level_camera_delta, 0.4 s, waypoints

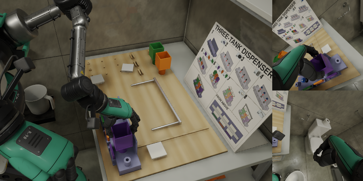R -131 407 213, 0 100 1, 95 1 -31, 0, tips 15 37 123, 17 49 125, 7 44 68, -10 41 61, -22 40 55. L -42 593 452, 0 100 -1, -95 0 -32, 51, tips 15 -13 124, 24 -78 125, 6 -79 125, -10 -43 55, -22 -42 51. Base. Camera 729, 0 68 73, 100 0 0

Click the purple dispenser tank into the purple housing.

R501500500501500499500t500503499i500502500m500500500r500499501l500500500 L500506500500501500485t501477496i499512498m500511497r500500500l501502501 B500500500
